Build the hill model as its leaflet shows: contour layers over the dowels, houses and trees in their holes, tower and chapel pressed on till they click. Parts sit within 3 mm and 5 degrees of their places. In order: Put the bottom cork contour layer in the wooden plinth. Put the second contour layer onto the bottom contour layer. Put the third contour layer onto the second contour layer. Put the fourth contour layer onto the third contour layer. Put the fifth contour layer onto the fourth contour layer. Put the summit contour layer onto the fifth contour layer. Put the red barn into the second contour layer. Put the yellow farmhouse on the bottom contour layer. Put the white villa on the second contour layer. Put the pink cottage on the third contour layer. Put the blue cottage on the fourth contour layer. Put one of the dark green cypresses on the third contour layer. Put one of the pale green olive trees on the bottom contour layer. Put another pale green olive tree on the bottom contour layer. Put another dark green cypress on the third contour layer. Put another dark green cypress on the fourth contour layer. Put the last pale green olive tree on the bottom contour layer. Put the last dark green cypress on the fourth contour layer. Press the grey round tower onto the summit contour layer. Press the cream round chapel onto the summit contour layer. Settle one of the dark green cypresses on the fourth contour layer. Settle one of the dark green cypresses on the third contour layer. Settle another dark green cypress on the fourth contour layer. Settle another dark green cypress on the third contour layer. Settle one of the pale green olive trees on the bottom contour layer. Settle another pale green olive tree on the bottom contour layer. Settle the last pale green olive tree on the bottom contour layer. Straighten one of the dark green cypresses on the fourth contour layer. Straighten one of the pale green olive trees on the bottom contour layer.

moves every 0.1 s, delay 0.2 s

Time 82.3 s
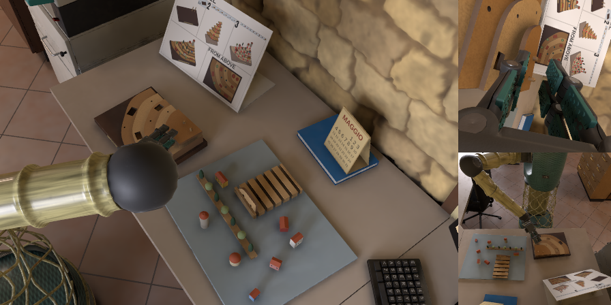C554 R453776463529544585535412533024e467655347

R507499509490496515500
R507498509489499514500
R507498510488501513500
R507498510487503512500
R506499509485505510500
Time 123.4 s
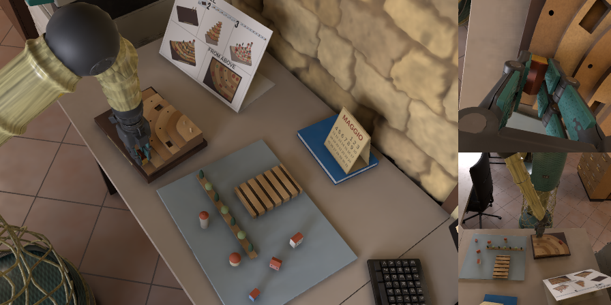C554 R432790454499600500576500565019e443628395

R500501500500500500509
hold
hold
hold
hold
R500497500
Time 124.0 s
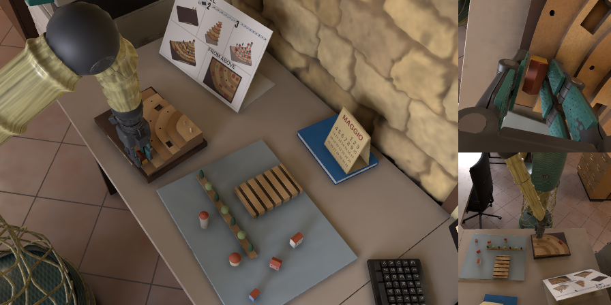C554 R432791454500600500576500565028e443628395

R500492500
R501486500e502494487
R503483498500501500504
R510484494500504500500
R519487489500508500500
R529492483500512500500
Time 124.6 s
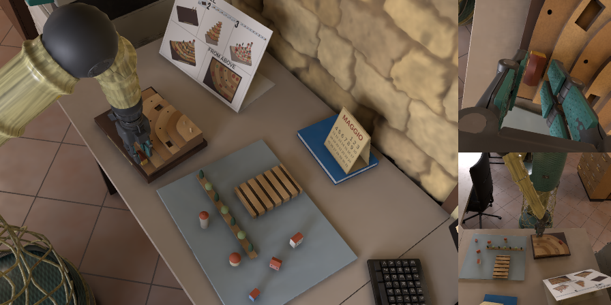C554 R433784453500600500576500565032e443624389

R537496478500515501500
R541499476500516501500e514505469
R542500475499517500500e512505471
R542500475499518499500e510504473
R542500474500518499500e509504474
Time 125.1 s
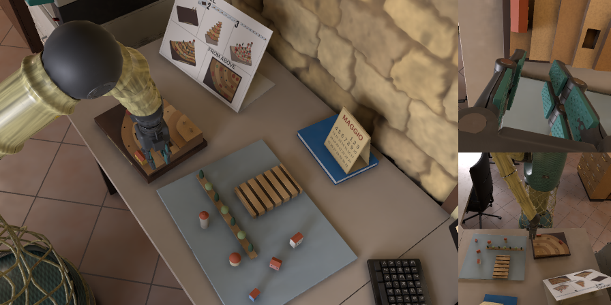C554 R455781442499600500592501540033e450624373

R543500474500517500500
R544500474500517500500
R543500475500517500500
R542499475499518499500
R542499475499518499500e506508480
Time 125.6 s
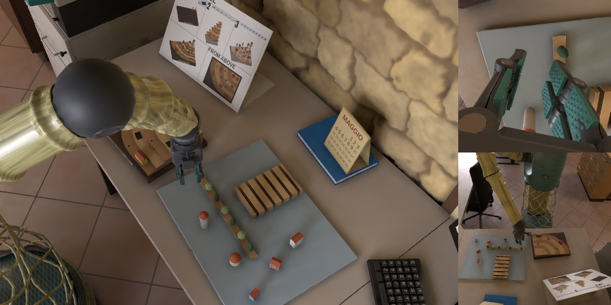C554 R479781428499600501600501507033e455628358

R543499475500517499500e507510478
R544500475500517500500
R543500475500518500500
R542500475500517499500
R542499475499517499500
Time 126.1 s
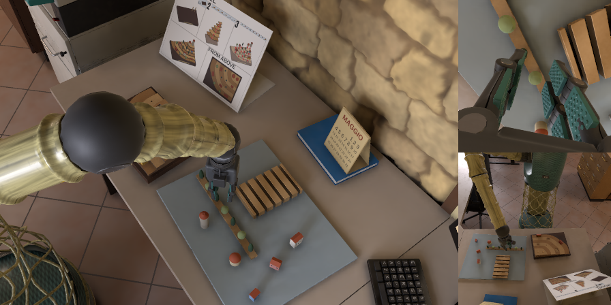C554 R501781415499600501597502476033e459634347

R542499475499517499500e506513488
R542501475500517499500
R540503476500516500500
R536504478500515500500
R532506481500514499500
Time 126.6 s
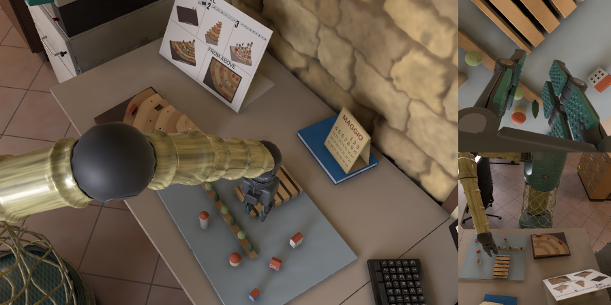C554 R527782400499600500582501443033e463642341

R529507483500512499500
R527508484500511499500
R524508486500510499500
R518506490499507499500
R512503493499505499500
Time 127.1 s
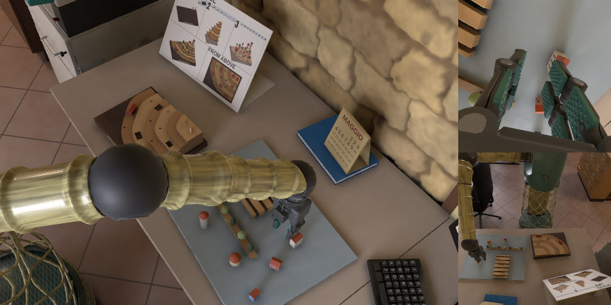C554 R543786391499600501567501426033e466652340

R505501497
R501500499
hold
hold
hold
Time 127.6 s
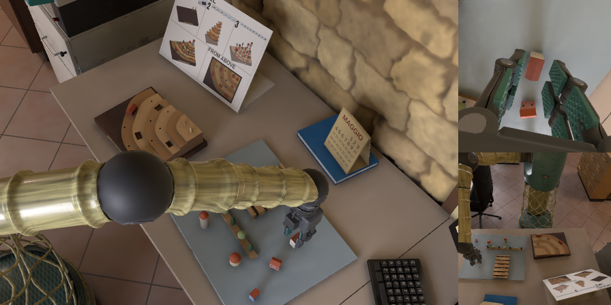C554 R547787389500600500563500423033e467654341

hold
R499499501
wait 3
R500502501500499500496
R500505501
R500510501500499500500
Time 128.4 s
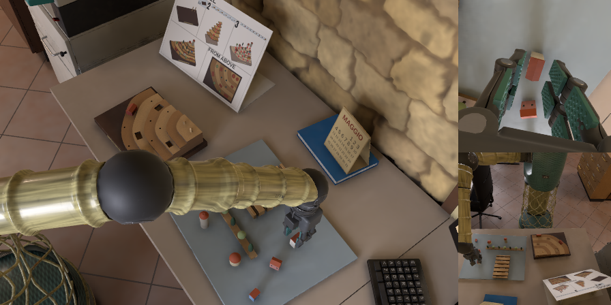C554 R547788389500600500564500423029e467654341

R500513500500499500500
R500512500e502510499
R500509500e502508499
R499505500e501504500
hold
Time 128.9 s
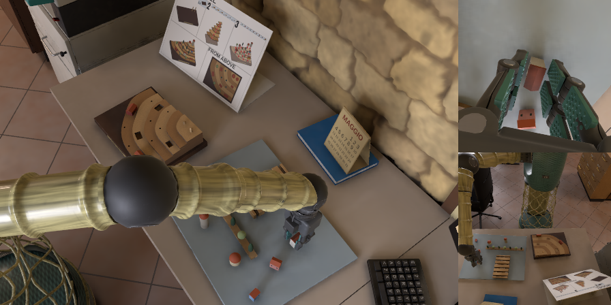C554 R547794389499600500565500424029e468659342

hold
R499499500500499500471
hold
hold
hold
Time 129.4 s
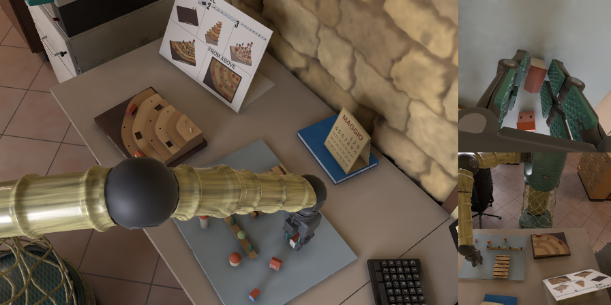C554 R547794389499600500565500424019e468659341

hold
R500495500
R500491500
R499488501
R499488501
R500491500
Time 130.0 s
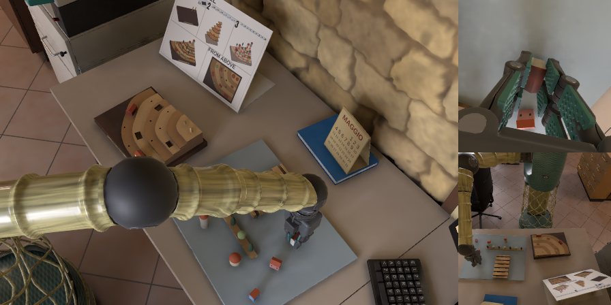C554 R547792389499600500566500424018e467657341

hold
hold
hold
R493495506500499500500
R485490512500496499500
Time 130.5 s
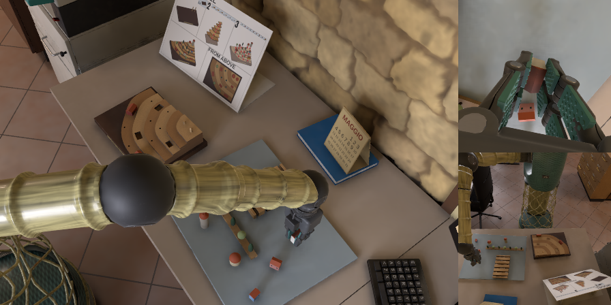C554 R547789389499600500566500424018e467656341

R477484518499493499500
R471480522500491501500
R466478526500490501500e491474502
R464478528500489501500e490474504
R462481530500488501500e490475508
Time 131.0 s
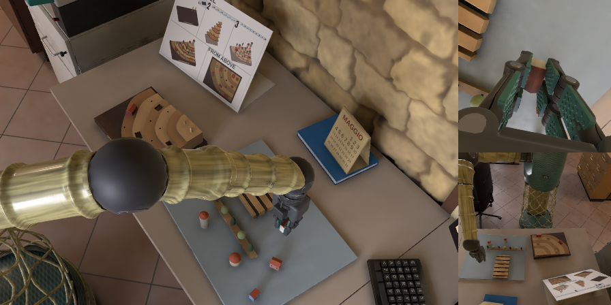C554 R536782398500600500574500432018e463643342

R460485531500488501500e491479510
R460490531500488501500e491481513
R460495531500487501500e492485515
R459498532500487501500e493488517
R459500532500487500500e493489518
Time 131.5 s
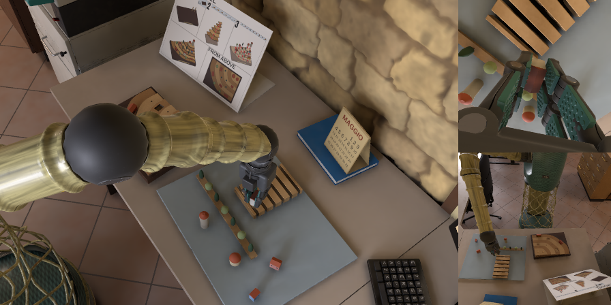C554 R512774416500600500589500454018e458631349

R459499533500487500500e493490520
R458499531500487501500e493491521
R458500532500488501500e493492522
R459500532500488501500e492493523
R459500531500487501500e492495524
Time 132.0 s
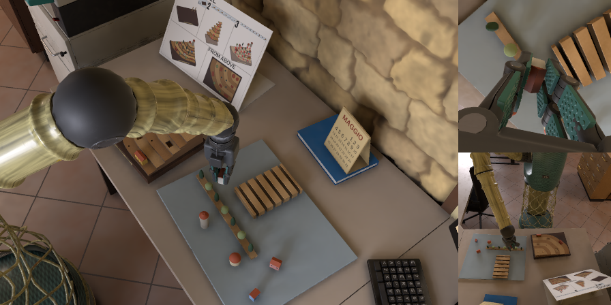C554 R491774431500600500597500475018e453626361

R458500532501487500500e491495524
R459499532501487500500e491495525
R459499532500487501500e491497526
R459500532500487501500e490498527
R459500532500487500500e489498527
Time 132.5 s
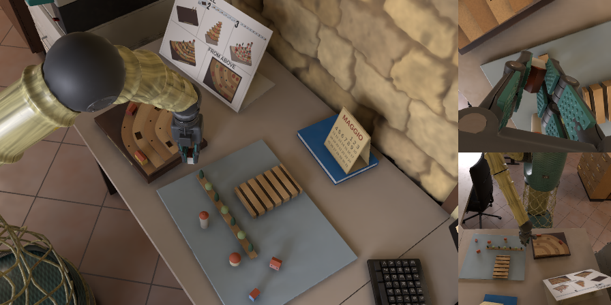C554 R468774448499600500600501499018e448623376

R460500531500488500500
R461502529500489501500
R465505527501489501500
R469508524501490500500
R471510522500491500500e493508523
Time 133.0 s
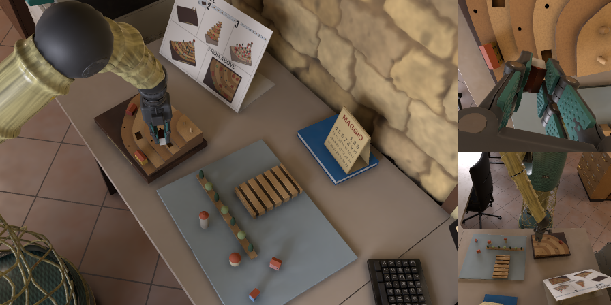C554 R445774465499600499597501522018e441623392

R473510520500492500500
R476510519501493501500
R479510517501493501500
R483508513500494500500
R488505509500497500500
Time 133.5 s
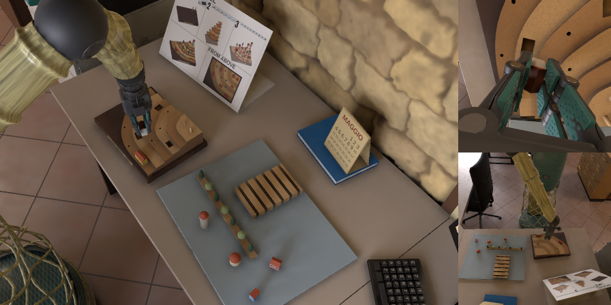C554 R429781477498600500592502539018e437627404

R493502504500498500500
hold
hold
hold
R500500501
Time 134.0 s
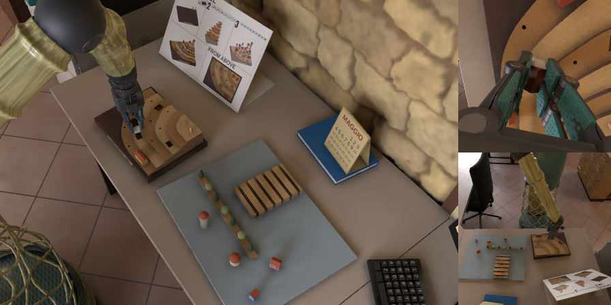C554 R426782479499600499590502543018e435628407

hold
R500501499
R501502497
R501504497
R501504497500501500500
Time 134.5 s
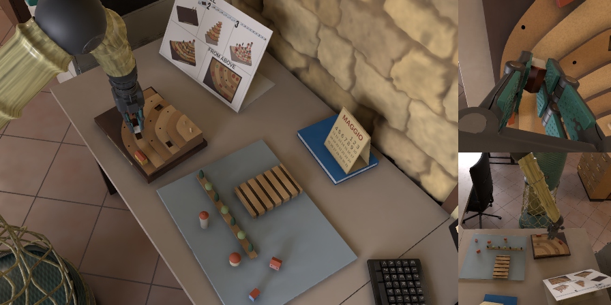C554 R426783479499600499590502543018e435628407

R501504497
R502504496
R501504497
R501504498
R501505498
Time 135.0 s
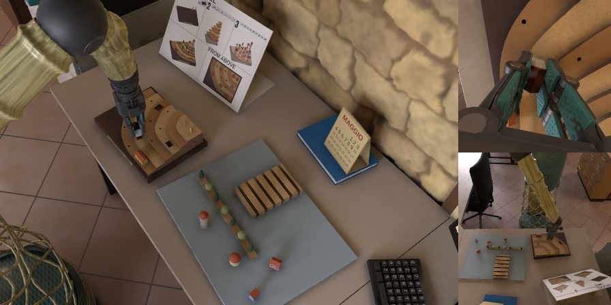C554 R427785477498600499591502542018e436629407

R500505499
R500505500
R500504501
R500503500501500500510
R500501500501500500509
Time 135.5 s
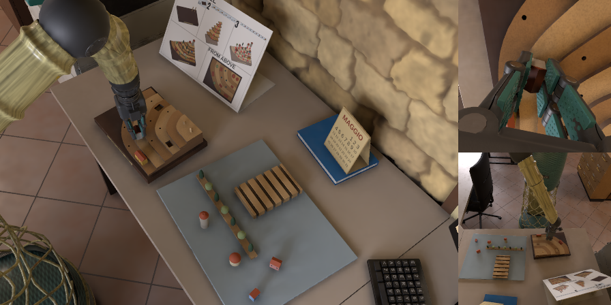C554 R427788476498600499591502542018e436631409

hold
hold
R499500500
hold
hold
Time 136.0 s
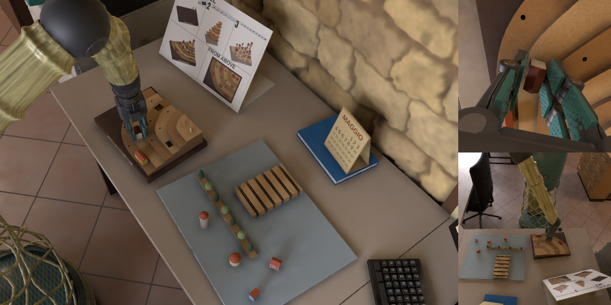C554 R427788476498600500591501542027e436631409

hold
hold
R500500500
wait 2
R500496500
R500491500e502496494
R501486499e502492491
R503483497500501500513e501489489
R508484492500502500500e503489485
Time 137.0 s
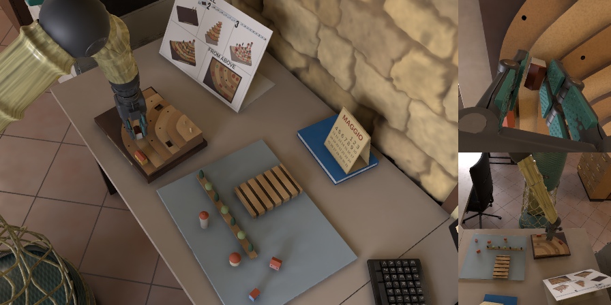C554 R428784476499600500591501542027e436629406

R514486485500504500500e506490480
R524491476500506500500e509492475
R531496469500508500500e512495472
R535499466499509500500e514497469
R537499464499509500500
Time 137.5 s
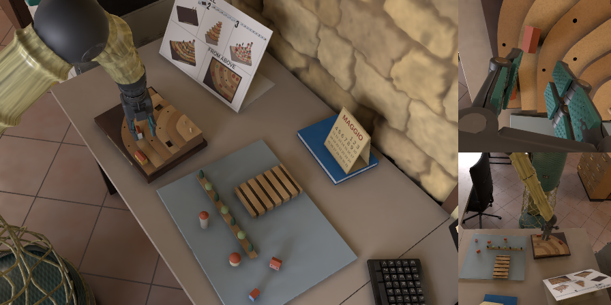C554 R440778464499600500595501531040e440624395

R537500463500509500500
R537500463500509500500
R537500463499510499500e512501467
R537500464499510499500e511501467
R537500464500509500500
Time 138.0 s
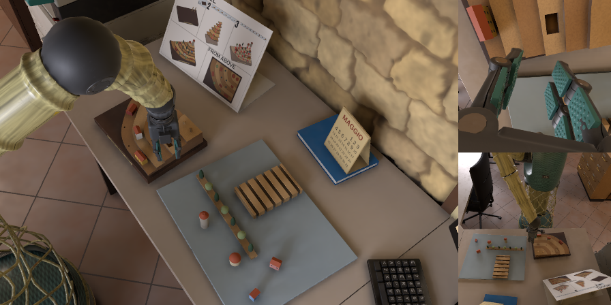C554 R459778446499600500599501515040e448624376

R537499464500509500500
R537499463500509499500
R537500463499509499500
R537500464499509500500e508507469
R537500464500510500500e508508467
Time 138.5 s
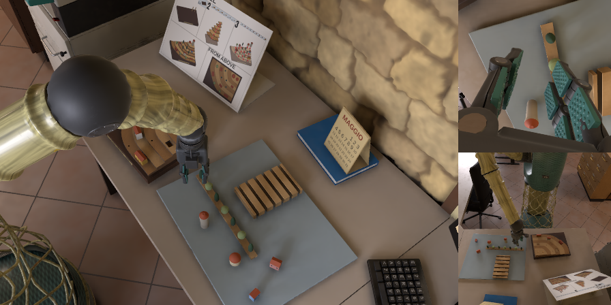C554 R482778424499600500600501496040e453625358

R537500463500510499500e506507469
R537499464500509499500
R536499465499509499500
R536500463499509500500
R537500464500509500500e504511473
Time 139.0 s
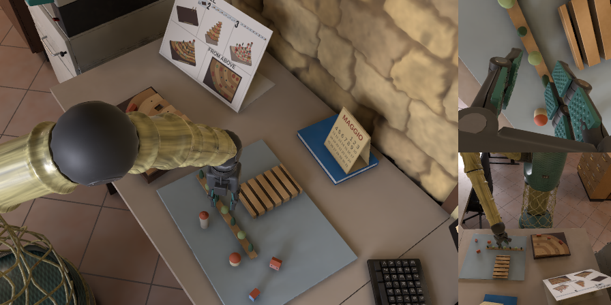C554 R503778404499600500598501478040e457630341

R537500463500510499500e504512474
R537500463499510499500e503512478
R536500464499509499500
R533501468500508499500
R529503471500507500500
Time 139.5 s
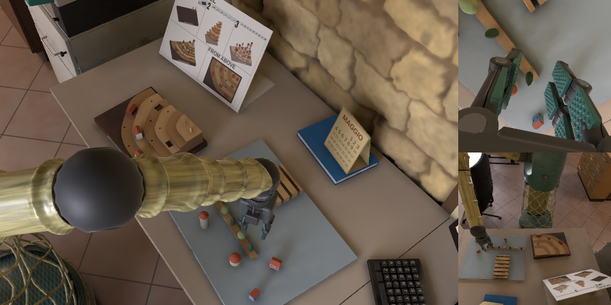C554 R522779386500600500593500462040e460637327

R523508478500506500500
R515514486499504499500
R507517493499502499500
R502517498
R499514500
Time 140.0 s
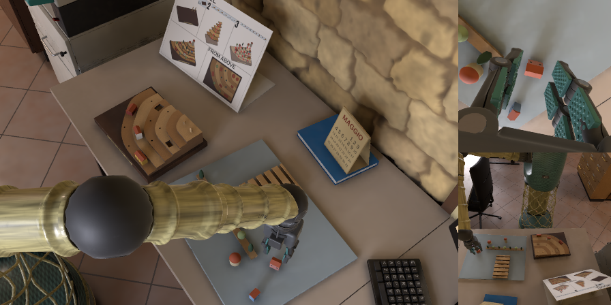C554 R534785376499600500589501454040e462645324

R499510501e503508500
R499505501
hold
R500499500
hold
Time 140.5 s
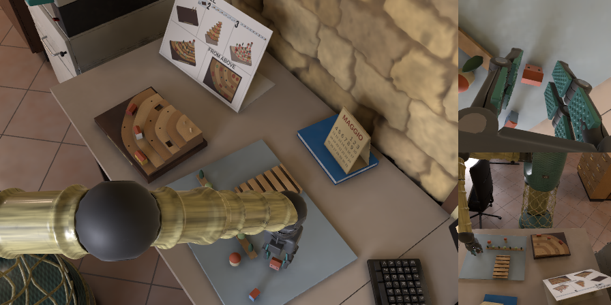C554 R533789375500600500589500453040e464648324

R500500500500500500496
R500502501500499500500
R500504501500498500500
R499507501500498500500
R499510500
R499510500500499500500
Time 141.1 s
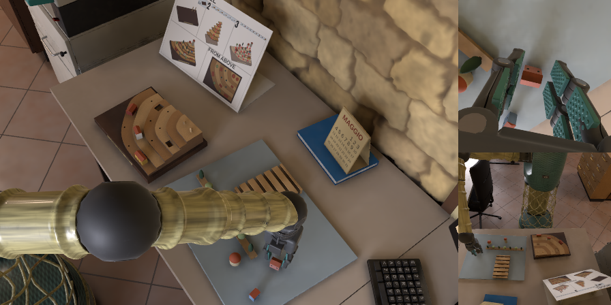C554 R534791376500600500590500455036e464650324

R500507501
R500503501
hold
R499499500500500499464
hold
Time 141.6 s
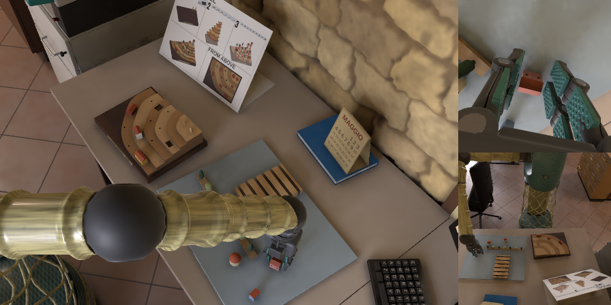C554 R534795376499600500590500456036e465652325

hold
hold
hold
R500496501
R499492501
R499488500
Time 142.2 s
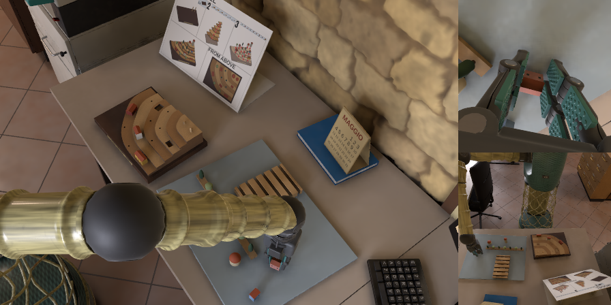C554 R534794376500600500590500456026e465651325

R500487500
R500491500
hold
hold
R497491504500499500500
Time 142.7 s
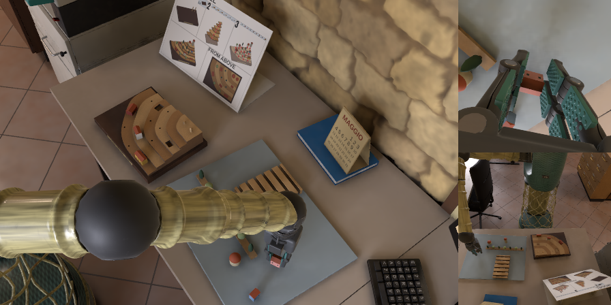C554 R534790376500600500590500456026e464648324

R494482508500498500500
R491472513500497500500
R487469518500495501500e492480499
R483470525500493501500e492479503
R478478530500491500500e494482509
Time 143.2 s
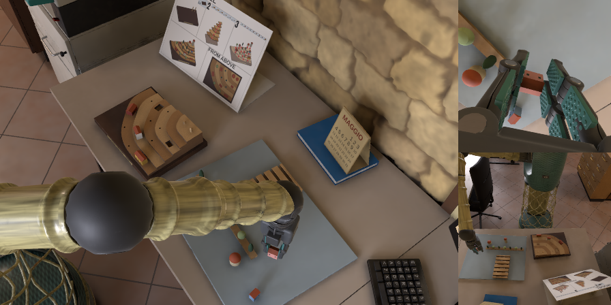C554 R530779381500600500592500461026e461641324

R474487536500490500500e496486515
R472494540500489501500e498490521
R471498542500488501500e499493524
R470500543500488500500e499494525
R469500542500488500500e499495525
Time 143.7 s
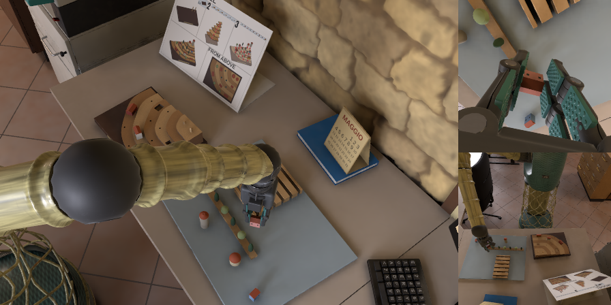C554 R514773403500600500598500482026e458633334

R470499543500488500500e499496526
R470500543500488500500
R470500542500488500500
R469500542501488501500
R470499543501489501500e497500526
